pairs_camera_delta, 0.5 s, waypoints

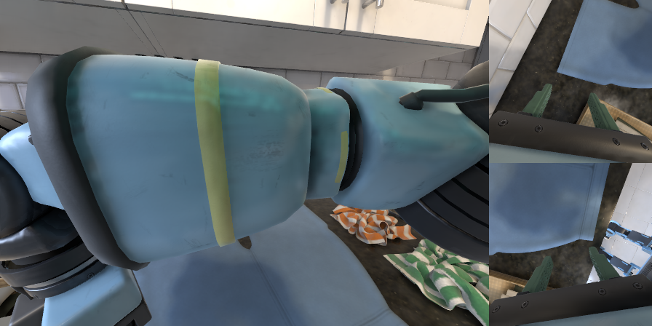R -116 192 196, 17 91 37, 69 16 -71, 65. L -365 91 482, 29 87 40, 47 23 -85, 65. Base. Head 0 15. Camera 1284, 0 -97 -26

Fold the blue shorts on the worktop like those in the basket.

R: position x=+9 y=+14 z=+4 rotation rx=+0.0 ry=+0.7 rz=+0.2 | L: position x=+11 y=+18 z=+7 rotation rx=+0.0 ry=+0.5 rz=+0.2 | base forward=+0 left=+1 turn_left=+0.0
